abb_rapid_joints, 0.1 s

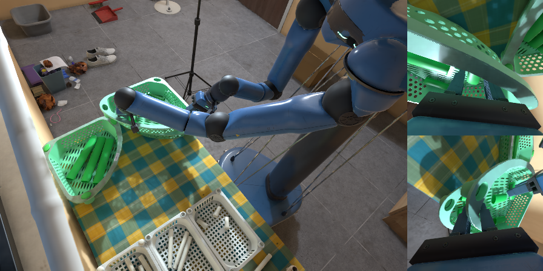R joints -36 -3 125 -17 -87 112, 467 -13 134, 62 10 -78, 77 14 63, 25. L joints -11 45 53 24 -86 -64, 696 1 111, 11 -44 -89, 97 24 -1, 44. Torso joints 566. Base. Camera 457 650 922, -7 -58 -81, -99 -6 13
T_ROB_R: MoveAbsJ [-36.2,-2.8,125.5,-16.8,-87.1,111.8], vmax, fine, tool0;
T_ROB_R: g_MoveTo 24.8;
T_ROB_L: MoveAbsJ [-11.1,45.3,52.7,24.4,-86.3,-63.8], vmax, fine, tool0;
T_ROB_L: g_MoveTo 43.5;
Set_torso [566.4];
Set_base [0.0,0.0,0.0];

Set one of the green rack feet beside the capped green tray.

T_ROB_R: MoveAbsJ [-36.3,-3.0,125.6,-17.2,-86.7,111.9], vmax, fine, tool0;
T_ROB_R: g_MoveTo 0.0;
T_ROB_L: MoveAbsJ [-11.2,45.1,53.1,24.4,-86.5,-63.7], vmax, fine, tool0;
T_ROB_L: g_MoveTo 40.5;
